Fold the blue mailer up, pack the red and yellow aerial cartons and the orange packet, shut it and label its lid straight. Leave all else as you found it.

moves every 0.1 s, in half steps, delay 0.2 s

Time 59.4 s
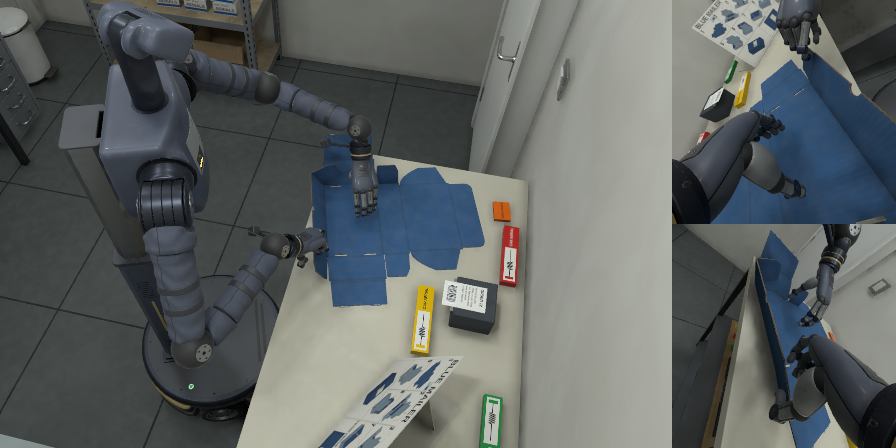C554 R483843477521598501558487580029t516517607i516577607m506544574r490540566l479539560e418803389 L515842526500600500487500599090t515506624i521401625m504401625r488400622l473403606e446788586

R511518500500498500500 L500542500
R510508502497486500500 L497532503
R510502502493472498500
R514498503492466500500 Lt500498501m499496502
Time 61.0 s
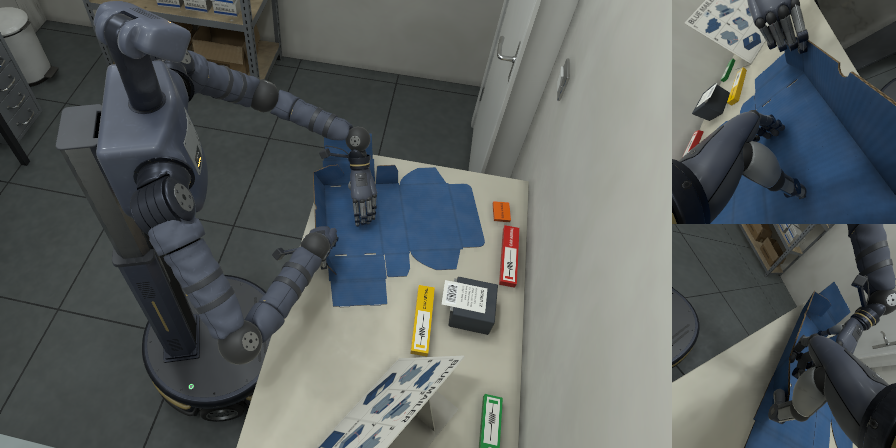C554 R490845478521598501491501600029t516517607i516577607m506544574r490540566l479539560e449789386 L516853525502600498488502599090t515506624i521400625m505403625r488400622l472403606e446791582

R539488540503522514500t499501499 Lm496490501
R535490539503530511500 Lm496489501
R526496536503534509500 Lt500495501
R519500534503536509500
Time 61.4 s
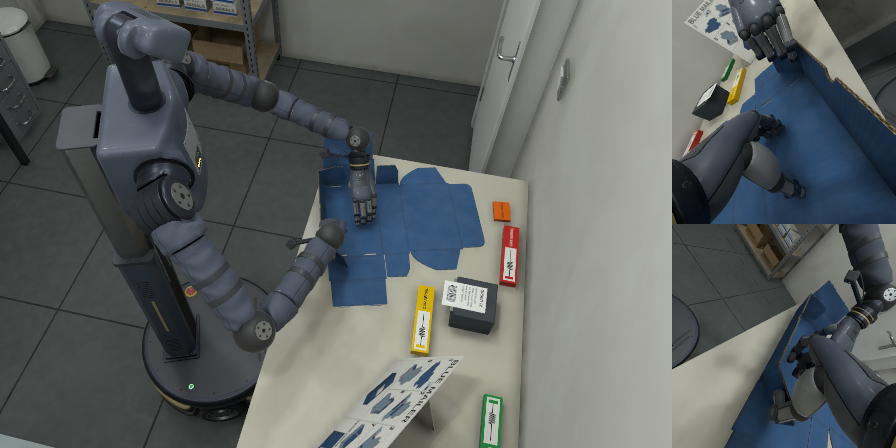C554 R497843485514599501492501600029t516516607i516577607m506544574r490540566l479539560e455791393 L516853525502600498488502599090t515506624i521400625m505402625r488400622l473402606e446791582

R515504533503536509500 Lm496489500
R511506531501534507500
R507510530501534507500
R502512528501532507500 Lm496488500
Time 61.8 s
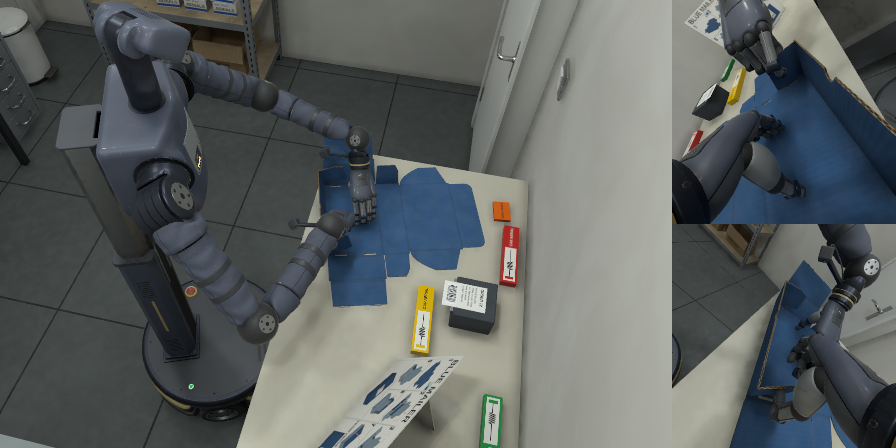C554 R500842492507600500518499598028t516517607i516577607m506544574r490540566l479539560e456795400 L516853525502600498488502599090t515506624i521400625m504402625r488400622l473402606e446791582

R500514528500532506500
R495516527501534504500t501500500
R490522527501536504500 Lt500495502m498493501
R480528525500536503500 Lm498495501
